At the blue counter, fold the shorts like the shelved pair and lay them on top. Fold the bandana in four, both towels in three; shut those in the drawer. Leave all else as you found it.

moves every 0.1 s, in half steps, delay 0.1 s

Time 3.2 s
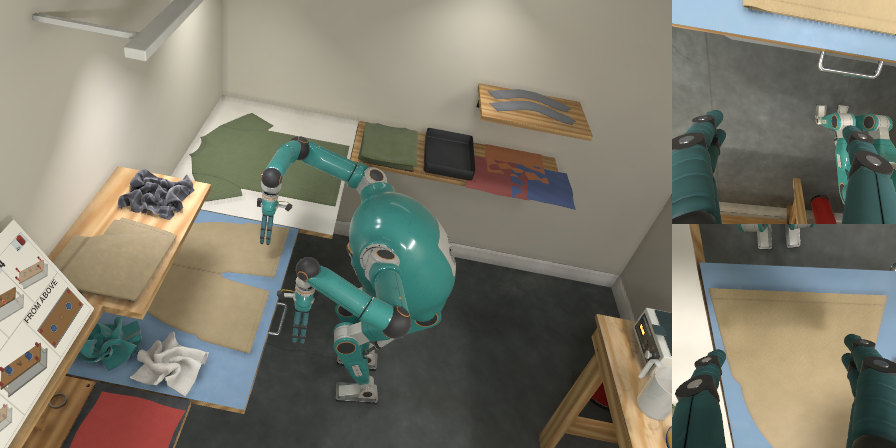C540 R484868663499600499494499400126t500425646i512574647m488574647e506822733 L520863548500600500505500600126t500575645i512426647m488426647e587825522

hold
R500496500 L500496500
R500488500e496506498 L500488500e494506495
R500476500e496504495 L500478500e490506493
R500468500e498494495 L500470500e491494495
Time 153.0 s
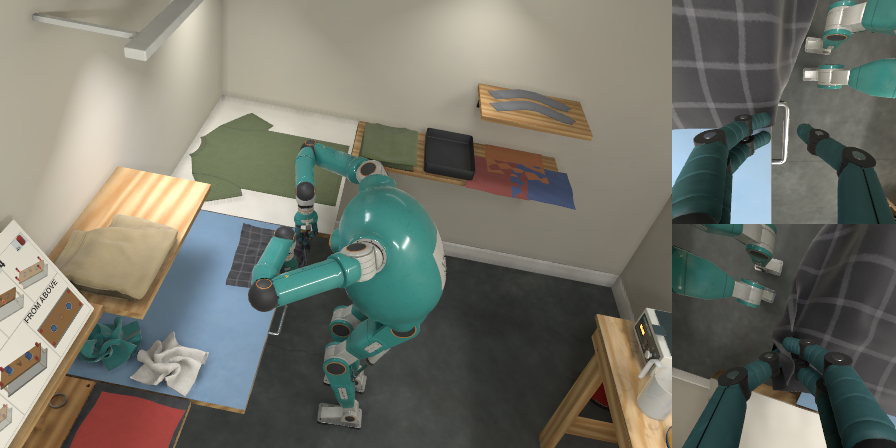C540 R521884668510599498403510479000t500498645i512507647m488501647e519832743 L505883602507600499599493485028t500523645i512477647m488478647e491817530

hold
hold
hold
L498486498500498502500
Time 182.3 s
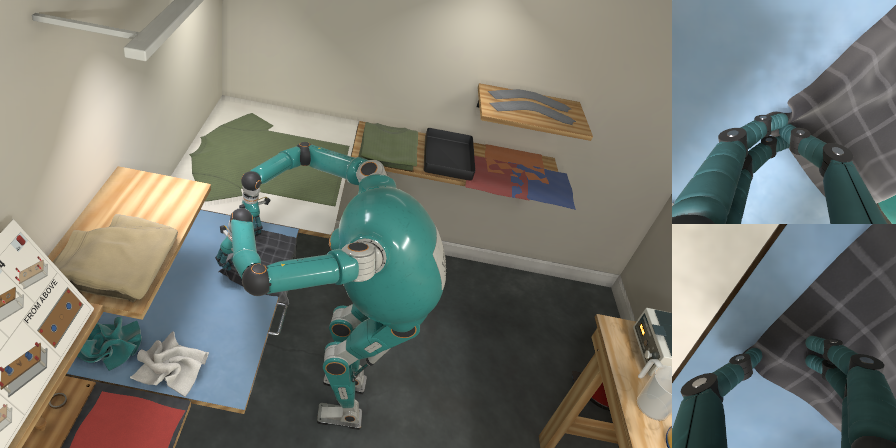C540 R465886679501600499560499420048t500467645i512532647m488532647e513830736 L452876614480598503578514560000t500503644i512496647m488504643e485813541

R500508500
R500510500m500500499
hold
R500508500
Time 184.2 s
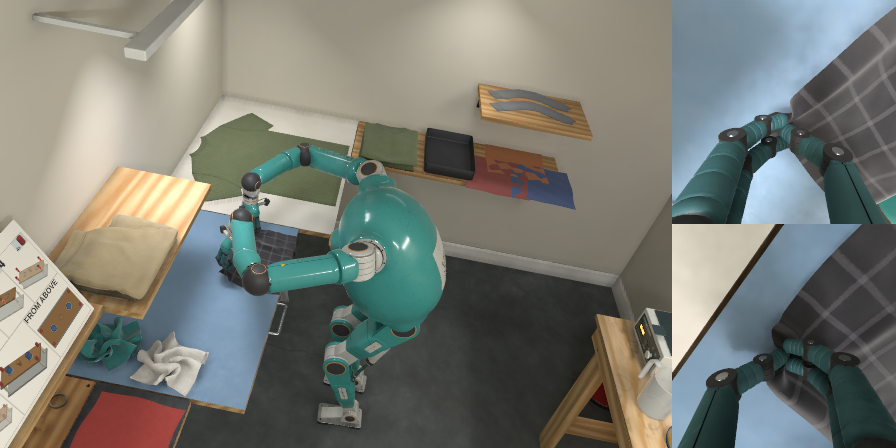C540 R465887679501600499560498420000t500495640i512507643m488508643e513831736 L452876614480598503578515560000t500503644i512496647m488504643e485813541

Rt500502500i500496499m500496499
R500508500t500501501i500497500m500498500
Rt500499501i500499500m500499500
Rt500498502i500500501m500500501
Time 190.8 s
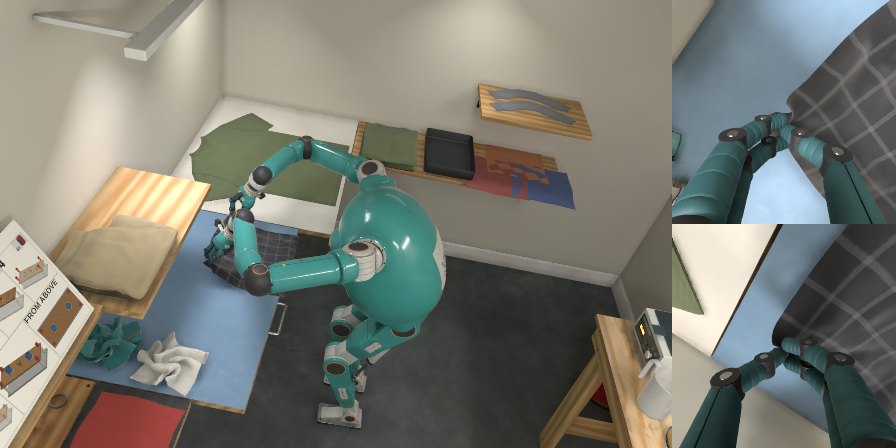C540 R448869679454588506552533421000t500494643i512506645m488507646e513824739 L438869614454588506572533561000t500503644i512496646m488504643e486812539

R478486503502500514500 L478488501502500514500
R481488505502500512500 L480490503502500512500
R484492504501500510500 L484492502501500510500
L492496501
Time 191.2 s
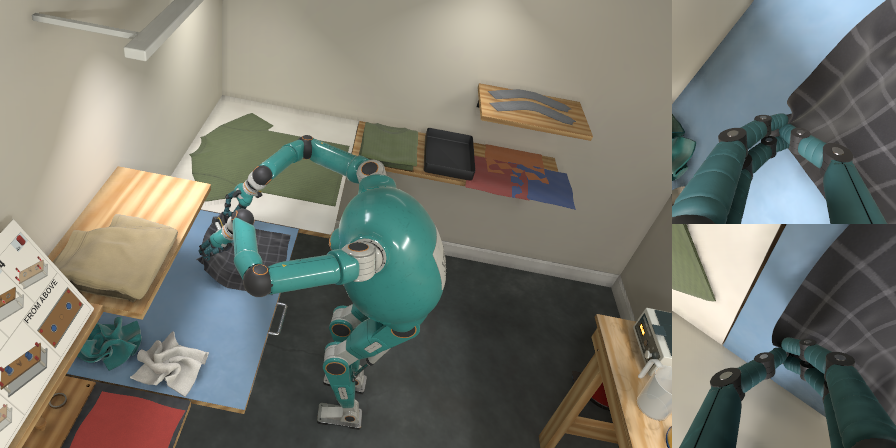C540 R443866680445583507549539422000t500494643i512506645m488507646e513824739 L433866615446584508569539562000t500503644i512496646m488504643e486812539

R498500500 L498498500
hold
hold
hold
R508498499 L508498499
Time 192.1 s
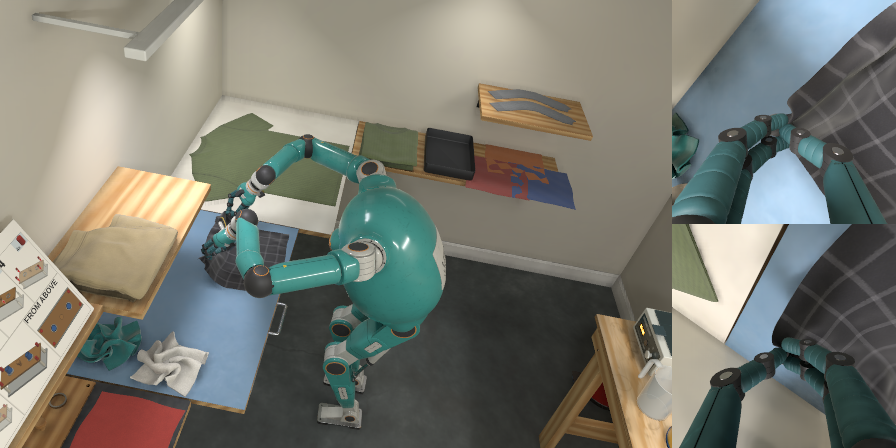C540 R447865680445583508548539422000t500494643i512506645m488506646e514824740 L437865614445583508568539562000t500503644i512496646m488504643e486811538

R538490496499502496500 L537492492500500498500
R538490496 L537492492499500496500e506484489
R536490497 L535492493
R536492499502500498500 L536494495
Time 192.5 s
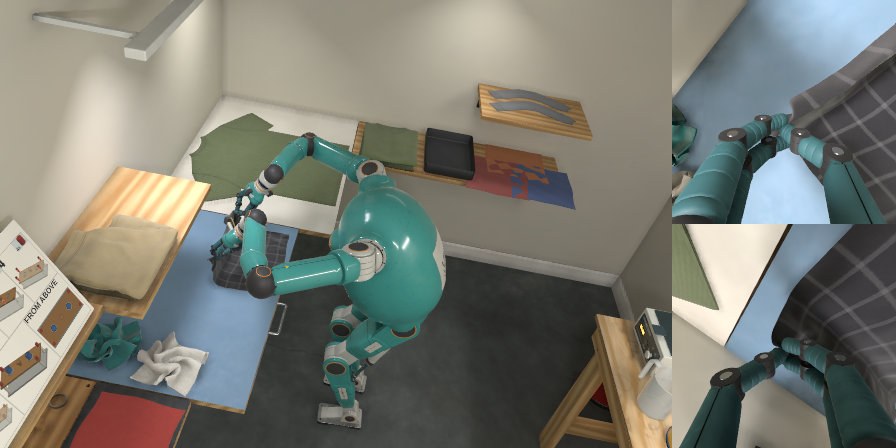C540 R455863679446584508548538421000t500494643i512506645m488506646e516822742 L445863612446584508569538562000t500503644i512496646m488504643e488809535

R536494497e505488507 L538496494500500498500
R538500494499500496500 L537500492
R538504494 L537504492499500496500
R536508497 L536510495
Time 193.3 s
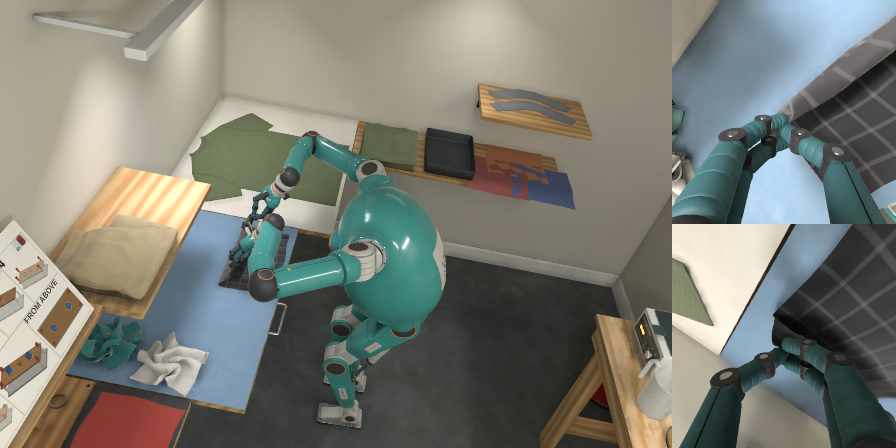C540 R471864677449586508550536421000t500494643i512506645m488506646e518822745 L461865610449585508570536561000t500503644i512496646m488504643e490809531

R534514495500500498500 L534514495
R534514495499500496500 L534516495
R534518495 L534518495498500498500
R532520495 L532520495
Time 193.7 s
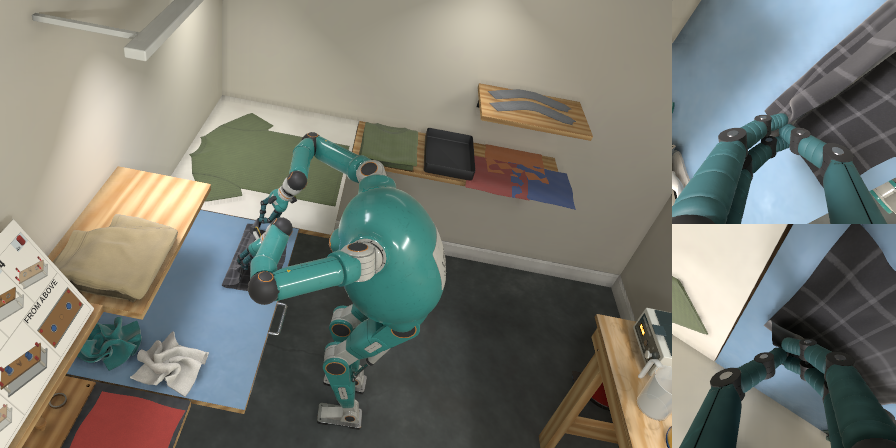C540 R480868676451587507550535421000t500494643i512506645m488506646e519824745 L470869609450586507571536561000t500503644i512496646m488504643e490811531

R530522496500500498500 L530522496500500498500
R528524496 L530524496
R526524496 L528526496
R522520497 L520520501500502498500e500552500
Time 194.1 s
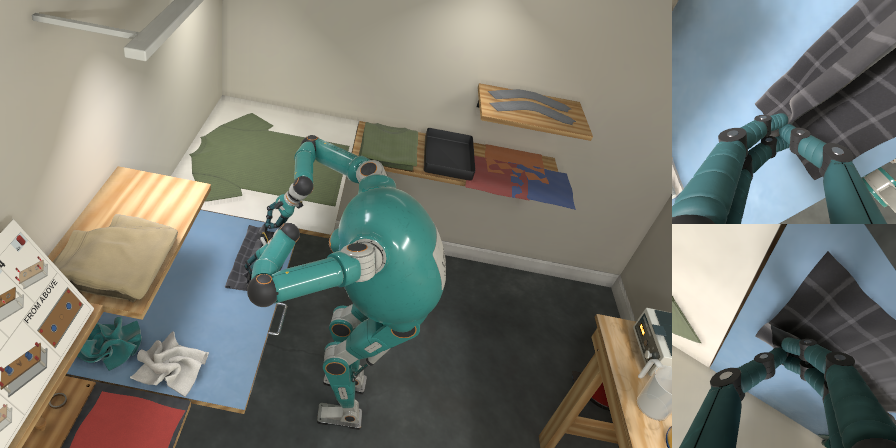C540 R485873675451587507551535421000t500494643i512506645m488506646e519827745 L475873608451587507571535561000t500503644i512496646m488504643e490813531

R514514498 L514514502e508592497
R512512498500500498500 L509508507500504502500e517632506
R512510496 L510506511501504504500e532674523
R511510494500498500500e499520496 L509510495500496500500e556690534
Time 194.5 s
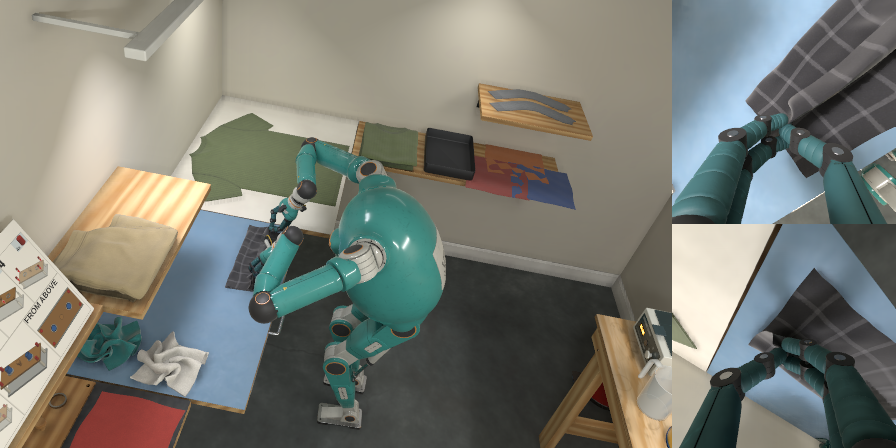C540 R488876675452587507551535421000t500494643i512506645m488506646e520829745 L478876609451587508573535559000t500503644i512496647m488504643e491832532

R509510491500496502500e512586484 L504510483500492498500e548624523
R512512498500500500500e534648471 L500506488e521544507
R513516504499504496500e540634468 L500502498
R509514505e529580475
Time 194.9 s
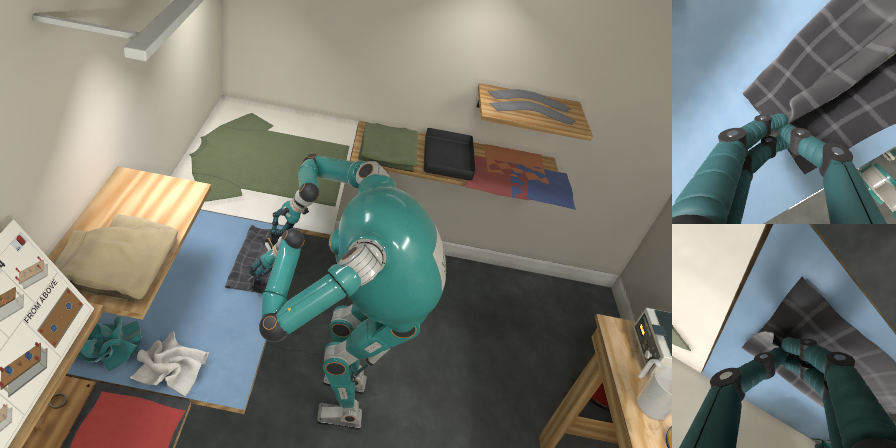C540 R491878674452588506552534421000t500494643i512506645m488506646e523847741 L480878607452587507571534561000t500503644i512496647m488504643e500858536

R504508499e512536486
hold
R500500500
hold
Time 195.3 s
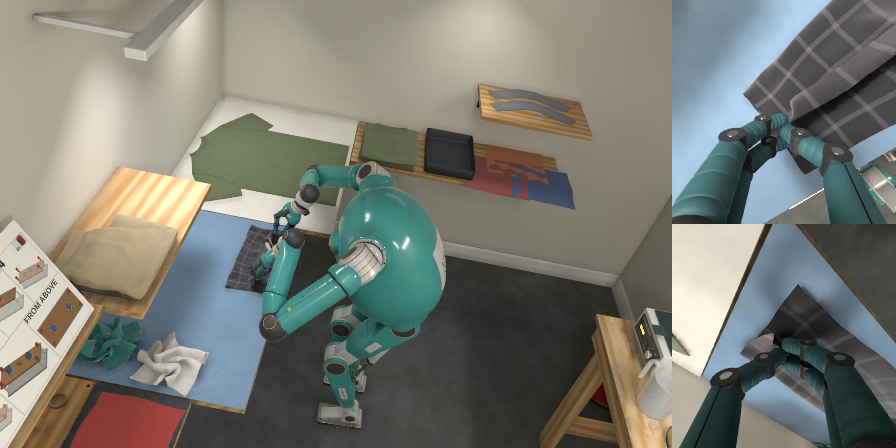C540 R492880674453588507551534421000t500494643i512506645m488506646e526857738 L480878607452587507571535561000t500503644i512496647m488504643e500858536

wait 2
B495500500
B483500500
B473500500
B471500500
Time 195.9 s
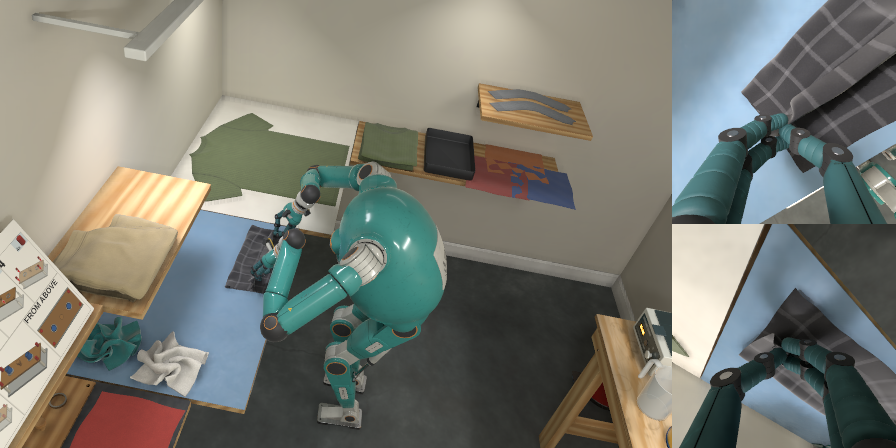C540 R495880673453588507551534421000t500494643i512506645m488506646e533857737 L483878606452587507571534561000t500503644i512496647m488504643e506858535

B481500500
hold
hold
hold
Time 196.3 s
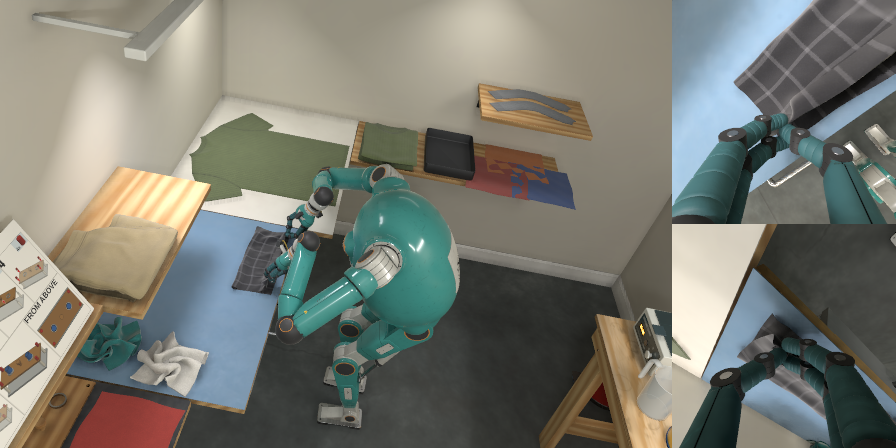C540 R503880672453588507551534421000t500494643i512506645m488506646e538857737 L491878605451587507571535561000t500503644i512496647m488504643e511858534

hold
hold
hold
hold
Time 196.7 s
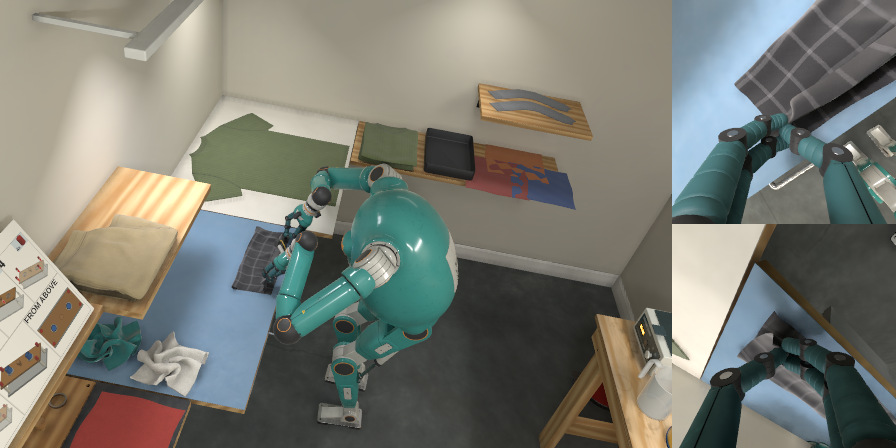C540 R503880672453588507551534421000t500494643i512506645m488506646e537857737 L491878605451587507571535561000t500503644i512496647m488504643e510858534

hold
hold
R498502500500500498500e499492504 L500502500500500498500e497494496
R496504501499500496500e497486507 L498506500499500496500e495488495
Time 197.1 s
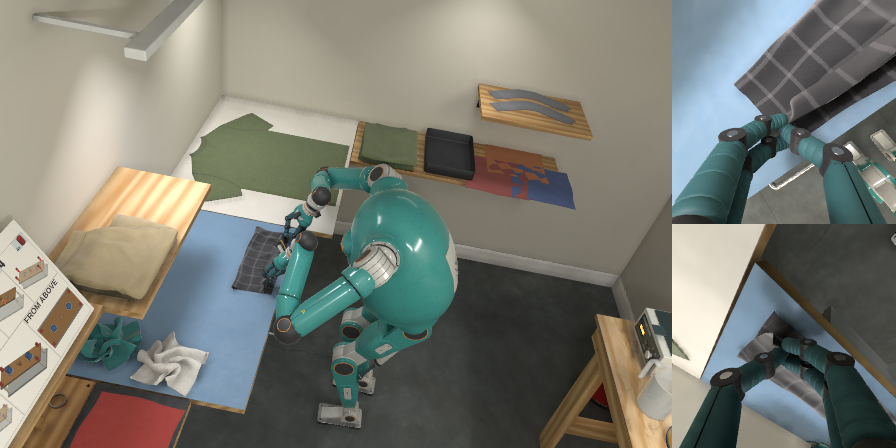C540 R503880672453588507551534421000t500494643i512506645m488506646e537857737 L490878605451587507571535561000t500503644i512496647m488504643e510858534

R496504503499500494500e495482509 L498508500499500494500e495484493
R496506503499500494500e498482510 L498510500499500492500e495486493
R494506503499500494500e498482510 L498510500499500492500e495486493
R494506501499498492500e498482510 L498512502501500492500e495484493
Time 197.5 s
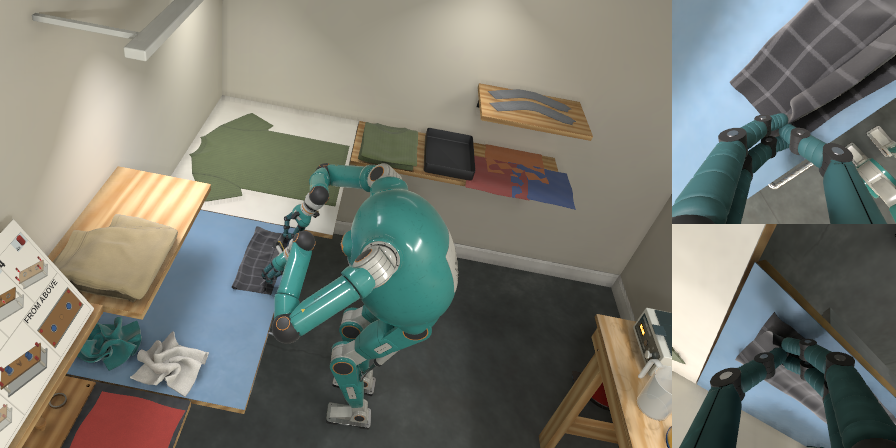C540 R502881673457590507552531421000t500494643i512506645m488506646e536853739 L490880605456590506573532561000t500503644i512496647m488504643e509854533

R492506501499498492500e495482509 L494510503501500492500e495484493
R492506501499500494500e497482509 L492510501499500492500e495484495
R490506503499500496500e497482509 L492510501e495484495
R490506501499500496500e495482507 L492508501499500496500e495484495
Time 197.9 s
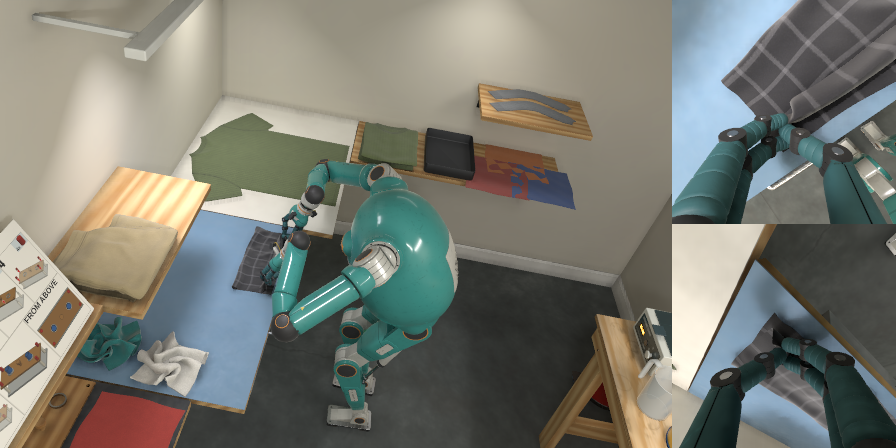C540 R501882673461592506554528421000t500494643i512506645m488506646e536850740 L489882606461592506574528561000t500503644i512496647m488504643e508852532

R490506501499500496500e495484505 L492508501499500494500e495486495
R490504501497500496500e495484505 L492508501e495484495
R492506501499500494500e497490505 L492508501499500496500e495484495
R490506501499500496500 L492508501e495484497
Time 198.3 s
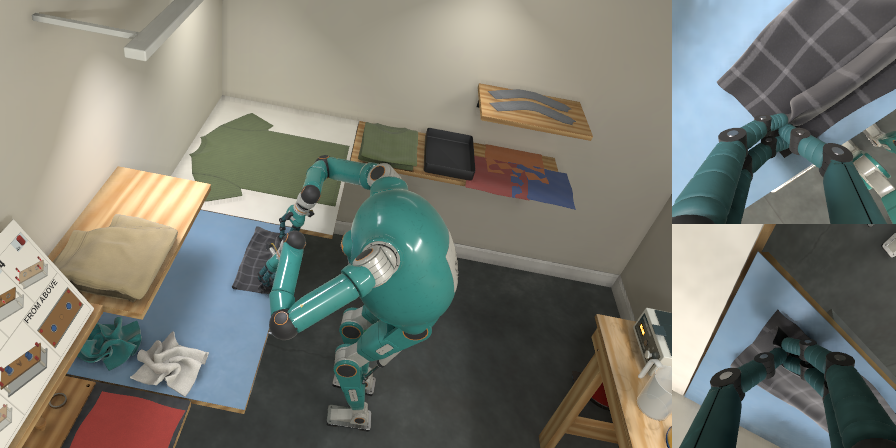C540 R498884673463593505555526421000t500494643i512506645m488506646e535846741 L487884606463593505575526561000t500503644i512496647m488504643e507848531

R492504501500500498500 L492504501499500496500e495484497
R494504501500500498500 L496504501e495486497
L498504500e497490496
Le498496498
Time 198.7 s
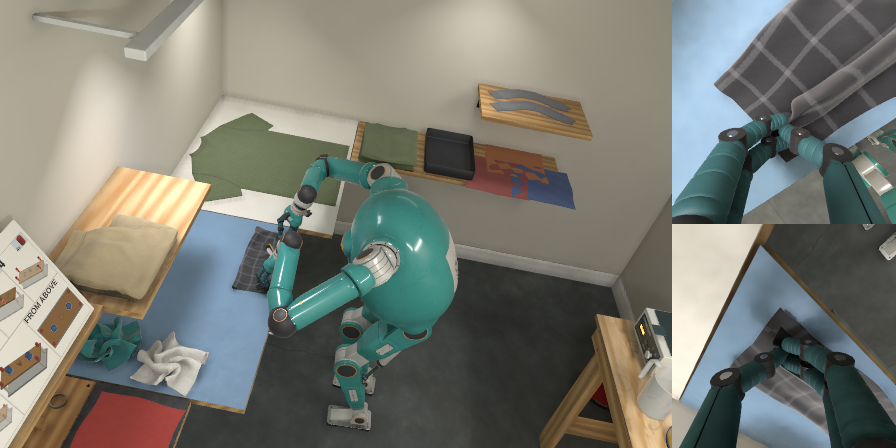C540 R497885674466594505556524421000t500494643i512506645m488506646e535846741 L486885606466594505576524561000t500503644i512496647m488504643e506844530

hold
L500500500
hold
hold
R494492501e496486503 L494492501
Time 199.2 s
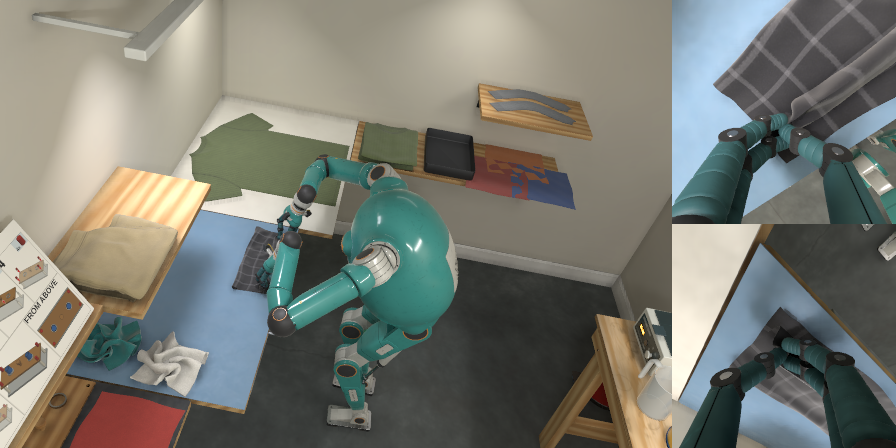C540 R497885674466594505556525421000t500494643i512506645m488506646e534846741 L486885606466594505576524561000t500503644i512496647m488504643e506844530

R486482502500500502500e490472503 L488480502500500502500
R476470504501500504500e487460506 L480468503501500504500
R472462504501500504500e486462504 L474462504501500506500
R469456507501500506500 L470458504501502506500
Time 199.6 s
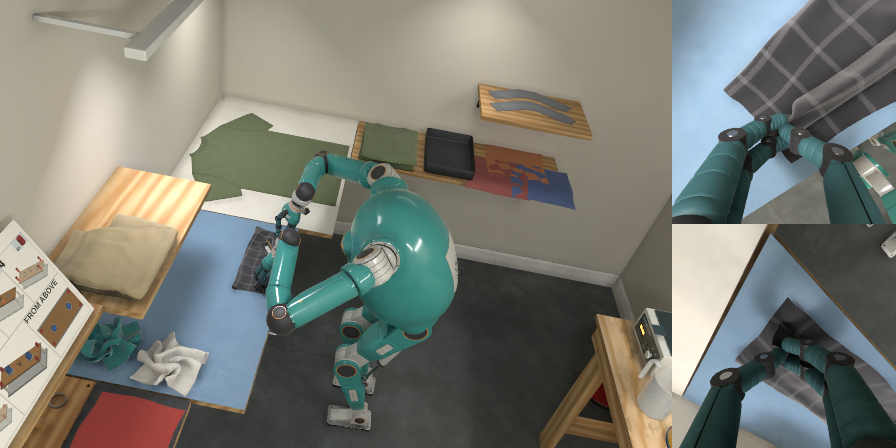C540 R494881674464593505555525421000t500494643i512506645m488506646e533841742 L484881606465593505575525561000t500503644i512496647m488504643e505842531

R466458505501500506500 L470460504501502506500e488466502
R464462505501500506500 L466462505501500506500e486456502
R460466506501500506500 L460466506501500506500e488462504
R456474507501500508500 L456472507501500508500
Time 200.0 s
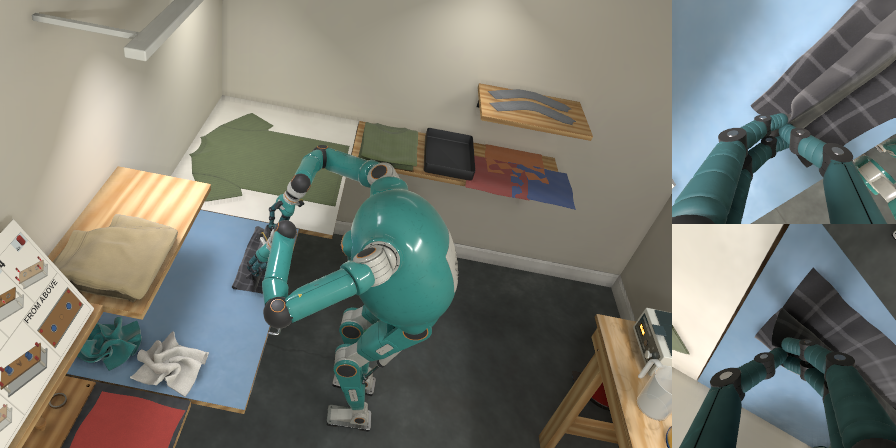C540 R486872675460592506554528421000t500494643i512506645m488506646e530835741 L477872607460592506574528560000t500503644i512496647m488504643e502835532

R453476507501500508500 L455476507501500508500
R453480507501500508500 L455478507501500508500
R453480507501500508500 L453478509501500508500
R453482507501500508500 L451482509501500508500
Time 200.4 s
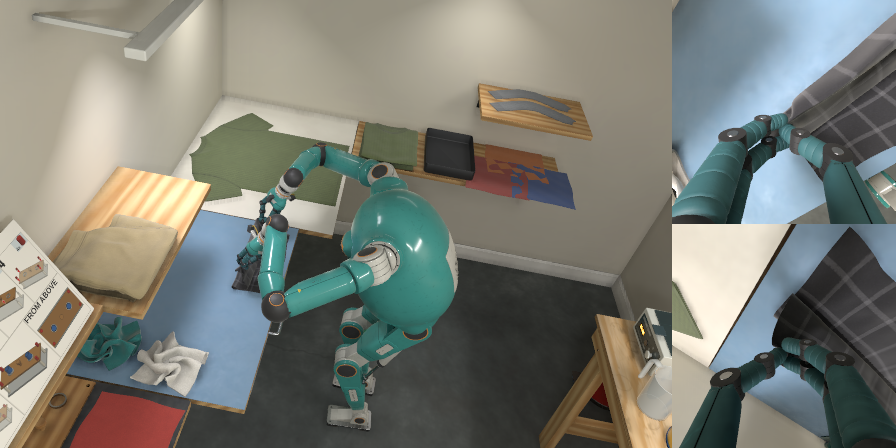C540 R475866677455589507552532421000t500494643i512506645m488506646e528831740 L465866609455589506573532561000t500503644i512496647m488504643e500830534

R451486507501500508500 L451486507501500508500
R448494506501500506500 L451494507501500506500
R448502506501500506500 L449502510503500506500
R451512507 L449510508
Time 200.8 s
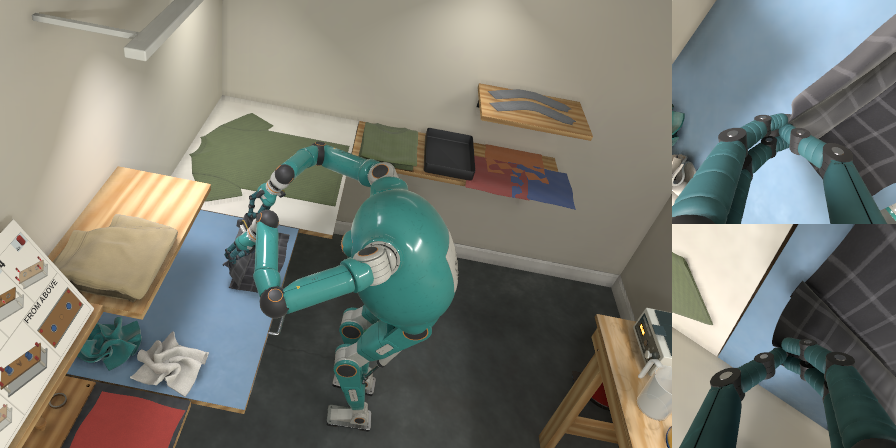C540 R465863678451587507551535421000t500494643i512506645m488506646e526830739 L456864611451587507571535561000t500503644i512496647m488504643e499829536

R453518507499500504500 L453518507501500504500
R453522507 L453522507
R453524507501500504500e494520485 L453524507501500504500
R455526507e493522483 L455526507
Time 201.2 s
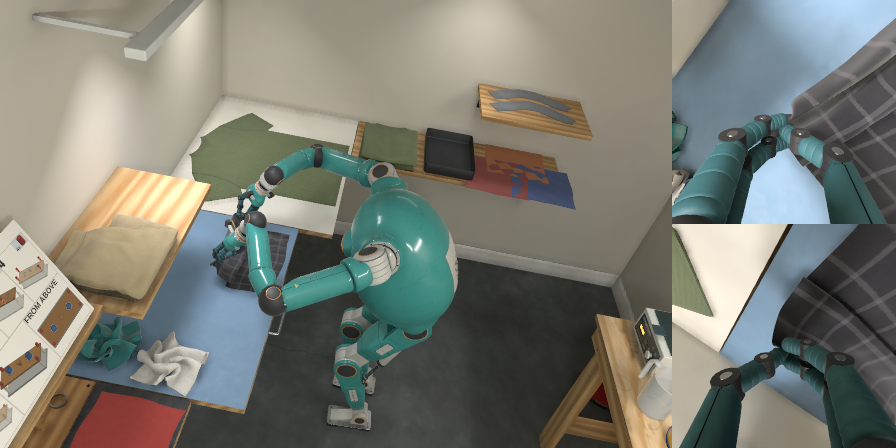C540 R454867680449586507550536421000t500494643i512506645m488506646e525831736 L445867612449586507570536561000t500503644i512496647m488504643e497831539

R458530506 L457530509
R460534506500500502500 L460532506500500502500
R462538506 L464536505
R466540505 L466540505
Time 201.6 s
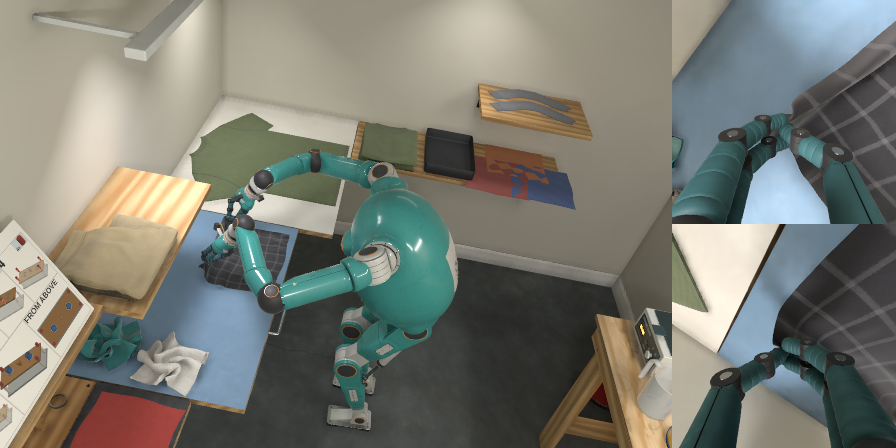C540 R445873681448585508549537421000t500494643i512506645m488506646e523835732 L435873614448585507570537561000t500503644i512496647m488504643e496833543

R470540503 L469540507
R474532504 L474534504
R482522503 L482524503
R492512501 L492512501
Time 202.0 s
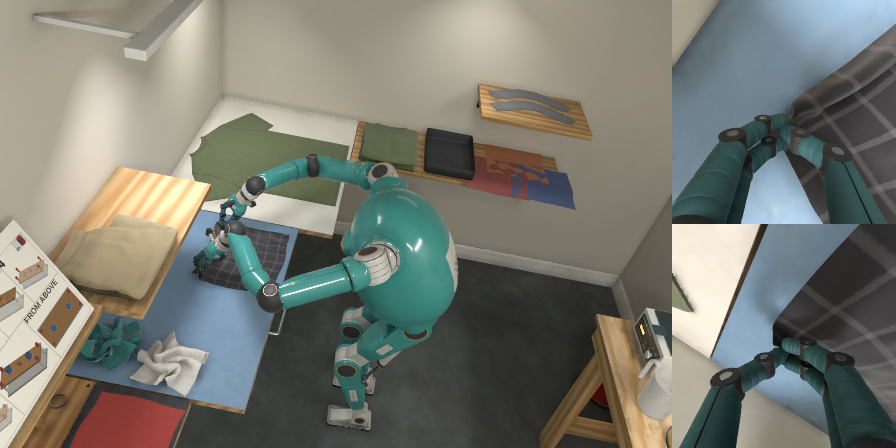C540 R437882683448585508549537421000t500494643i512506645m488506646e522839729 L428882615448585508570537561000t500503644i512496647m488504643e496837547

L498504500
R500500500
hold
Lt500481489i500518491m500508496
R500498500t500498499i500502499m500502499 L500498500t500493495i500506496m500496500
R500496500t500481502i500519501m500519501 L500496498t500515500i500484500m500479503
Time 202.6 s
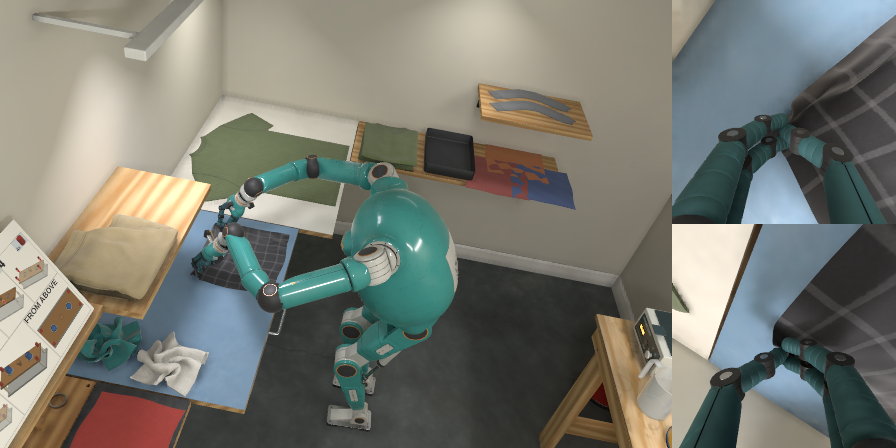C540 R437883682448585508549537421000t500494643i512506645m488506646e522839728 L427883615448585508570537561000t500503644i512496647m488504643e496838547

R500494500t500472503i500524502m500524502 L500494498t500529502i500471500m500466504
R500494500500500498500t500473502i500528501m500527501 L502494500t500536503i500472501
R500496500t500482500i500519500m500518500 L502494500500500498500t500525501i500477500m500476502
R500496500 L500494498m500485500
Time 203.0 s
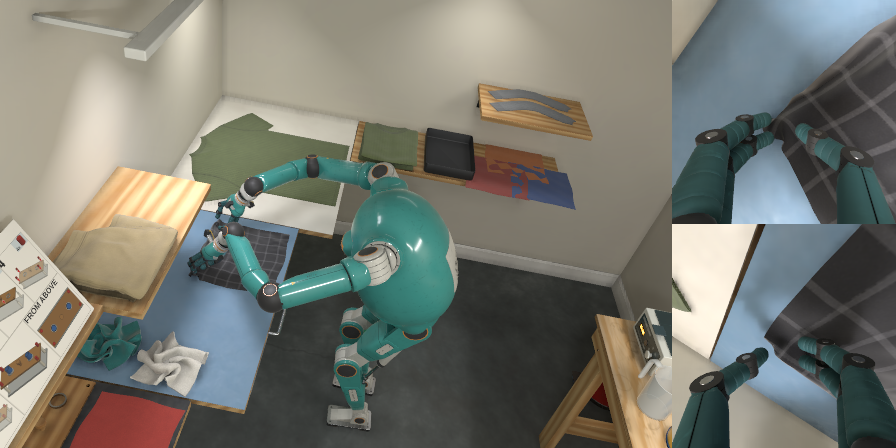C540 R437882683448585508549537421040t500470646i512527647m488528647e522839728 L427882615448585508570537561035t500527646i512474647m488477647e496837547

R502496500 L500496498i500494500
R502494500 L500496500t500501500i500498500
R500496502 L500496500
R500496502 L500496498
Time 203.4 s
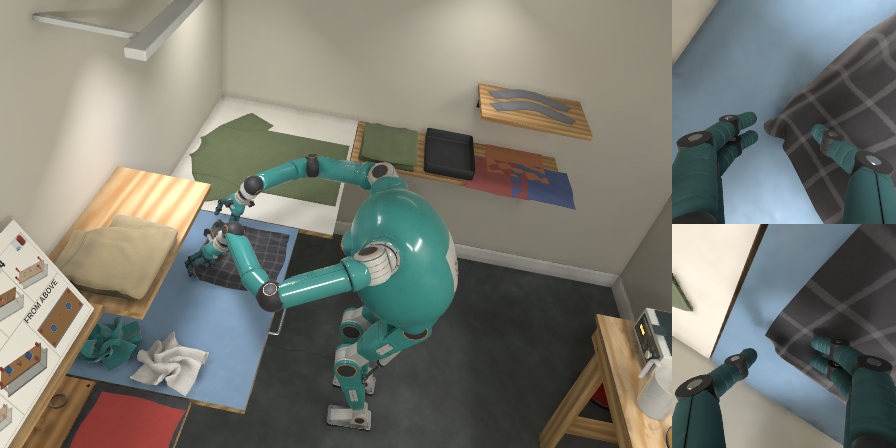C540 R437881682448585508550537421059t500461645i512538646m488538647e521838728 L427881615448585508570537561060t500540645i512462647m488462647e496836547

R500496500500500498500 L500494498
R500494500 L500494500500500498500
hold
L500500500
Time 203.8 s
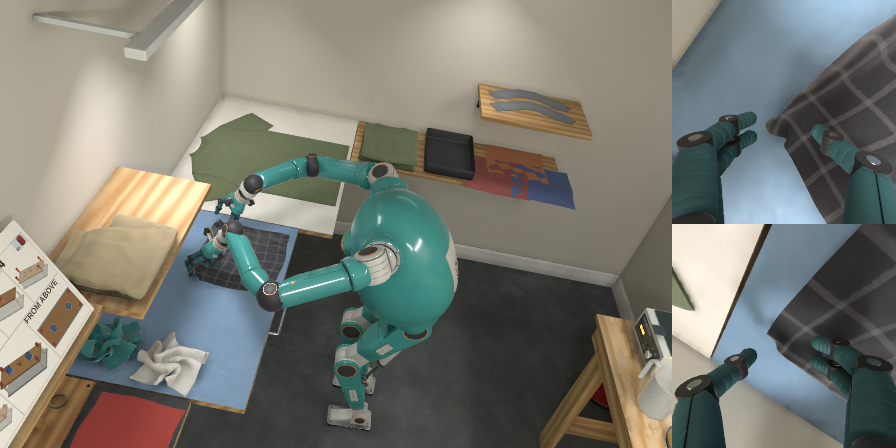C540 R437880683449586507550536421060t500461645i512538646m488538647e521838728 L427880614449586507570537561061t500540646i512462647m488462647e496836547

hold
hold
R506494501501496496500 L506494499498504498500
R514488500503490491500 L514486496495510495500
R522480501506484487500 L521478495490516489500
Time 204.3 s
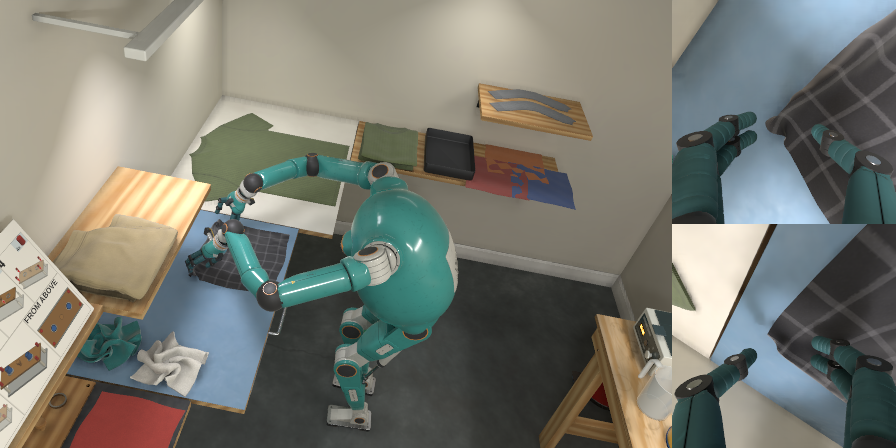C540 R438879683451587507552536423060t500461645i512538646m488538647e521837729 L428879614450586508572536559061t500540646i512462647m488462647e496835547

R529476502508480485500 L527476494488520486500
R533478501507478483500 L532478495486522486500
R532484499507478481500 L534482495488522486500
R528490500506478483500 L529490494489522483500
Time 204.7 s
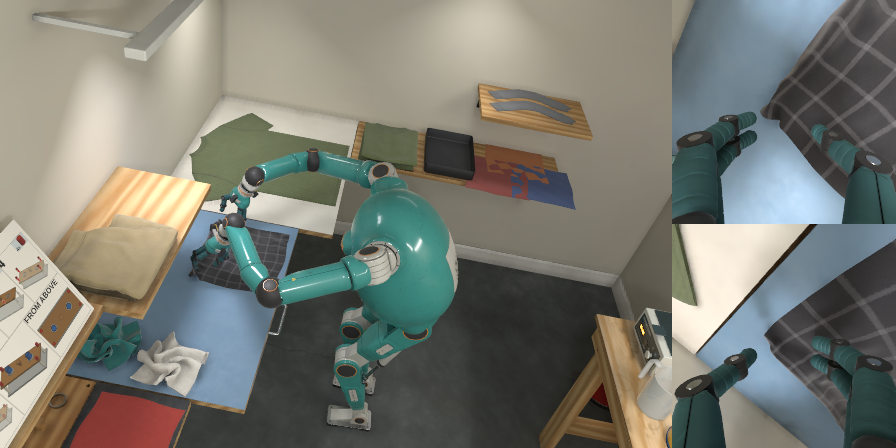C540 R445875683460592505567533434060t500461645i512538646m488538647e521833730 L435875613460591506583534544061t500540646i512462647m488462647e495831545

R524500500504476483500 L523498494491522483500
R524504498504476483500 L522504497492524485500
R526506498504476483500 L524506496492524485500
R526508498501476482500 L526508496492524485500
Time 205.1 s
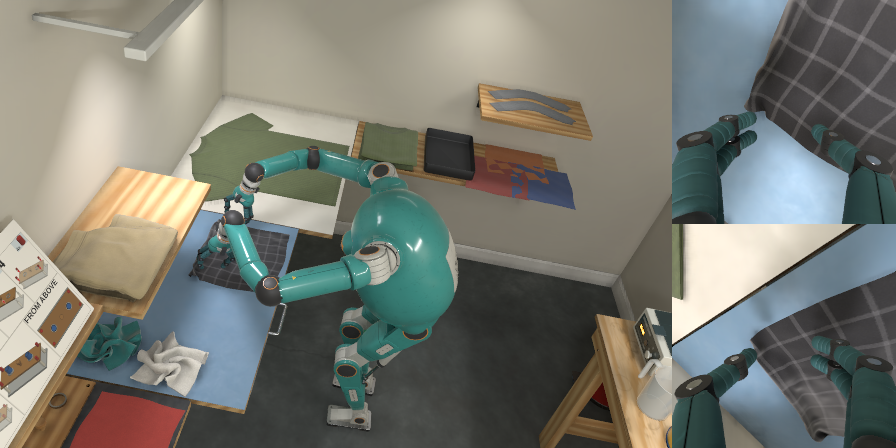C540 R451874682471596502582525448060t500461645i512538646m488538647e521831731 L440874612472596506593525527061t500540646i512462647m488462647e495828545

R526508498501476482500 L526508496492524485500
R526508498504476483500 L526508496494524485500
R526508496504476483500 L526508496494524485500
R524508496504476483500 L523510494492524485500
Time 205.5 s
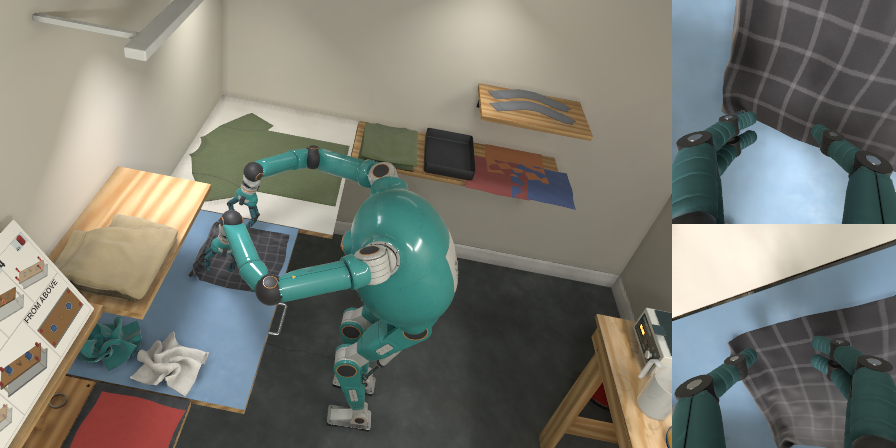C540 R457876682484599500592515465060t500461645i512538646m488538647e521830731 L447876611484599505598515508061t500540646i512462647m488462647e494827545

R522510497502476484500 L522510497492524485500
R524512498502480486500 L524512498494520485500
R524514498502484488500 L524516496494516487500
R520516499500488490500 L520518497497512490500
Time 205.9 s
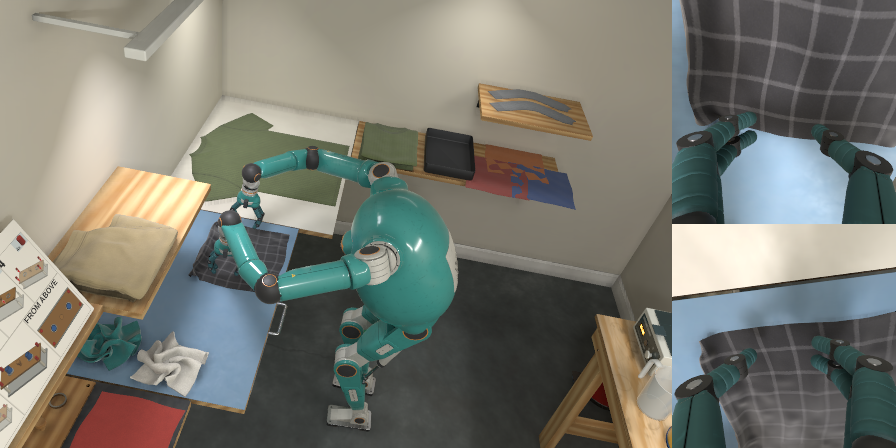C540 R463879681496600500598504482060t500461645i512538646m488538647e520830730 L453879610497600501599503489061t500540646i512462647m488462647e494828547

R514516498499492492500 L514518498499508494500
R506510499 L506512499
hold
R500500500
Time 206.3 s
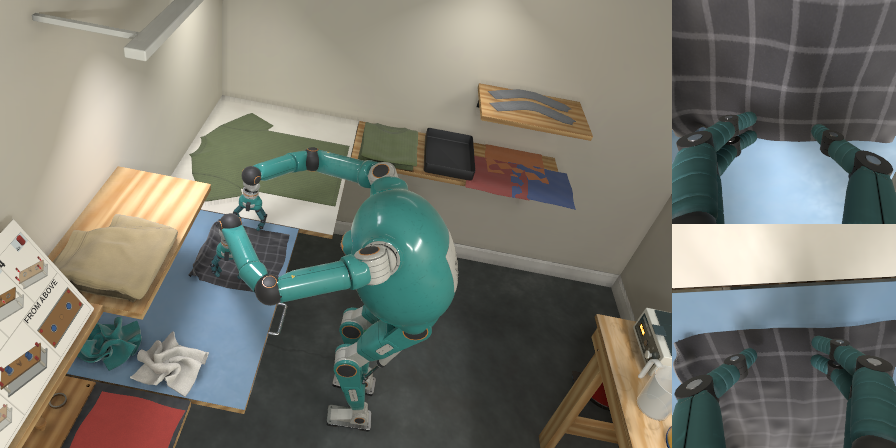C540 R465881681500600500599500485060t500461645i512538646m488538647e520832730 L454882610499600500599501486061t500540646i512462647m488462647e494829547

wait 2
R498506500 L500506498
R498512500 L497512496
R498514500 L497514494
R496512501 L497512494
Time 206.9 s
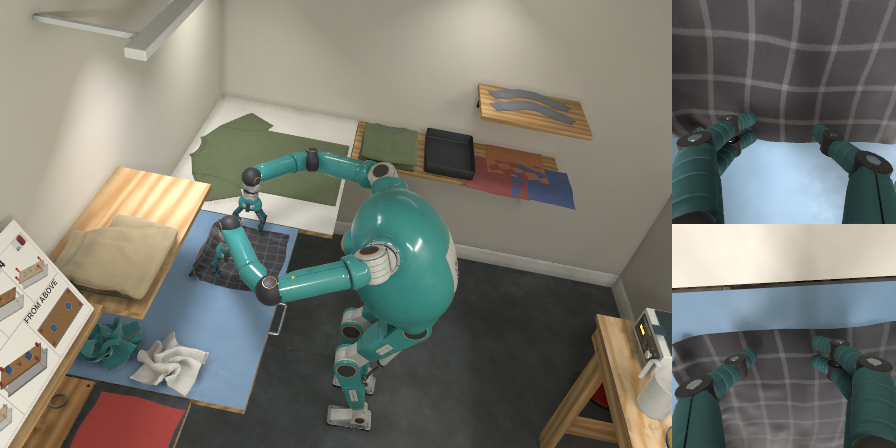C540 R464883681500600500599500485060t500461645i512538646m488538647e521832730 L454883609499600500599501486061t500540646i512462647m488462647e494830547

R498514502500500498500 L497512494
R498514502 L497512494
L499508496498500500500
L500502498
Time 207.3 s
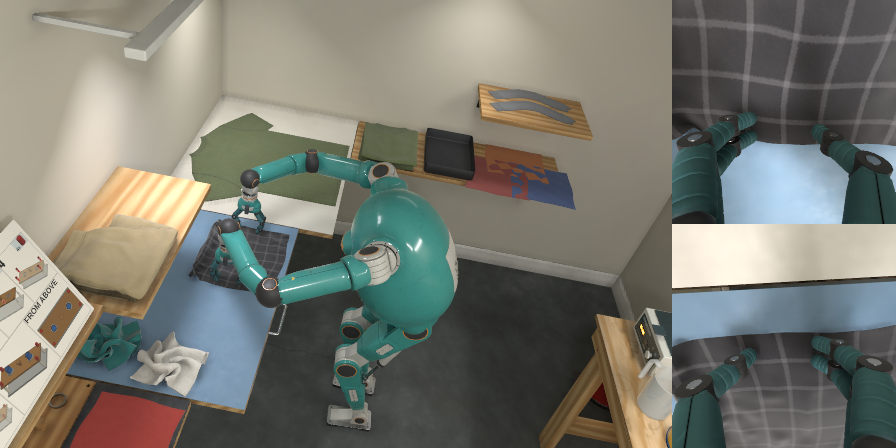C540 R464886682501600500599499485060t500461645i512538646m488538647e521833729 L454886608499600500599501486061t500540646i512462647m488462647e495831546

hold
hold
R500502500
R500504500 L500504500
R500506500 L500506500
